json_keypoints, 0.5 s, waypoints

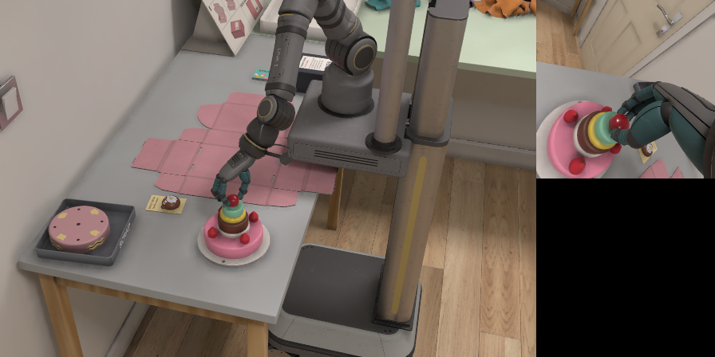R 232 453 136, 0 0 -100, 77 64 0, 20, tips 10 23 104, 18 55 105, 3 56 104. Base. Camera -126 1564 1120, 19 -76 -62, -97 -25 1
{"arm": {"points": [232.0, 452.7, 256.3, 216.7, 439.8, 136.3, 247.5, 465.5, 136.3], "thumb": [10.2, 23.0, 103.8], "index": [18.1, 54.9, 104.9], "middle": [3.2, 56.3, 104.5]}, "base": [0.0, 0.0, 0.000]}

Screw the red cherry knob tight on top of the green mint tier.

{"arm": {"points": [232.8, 452.9, 259.7, 217.6, 436.8, 139.8, 247.6, 468.7, 139.7], "thumb": [10.1, 20.4, 104.1], "index": [18.2, 57.4, 105.0], "middle": [3.0, 59.1, 104.7]}}
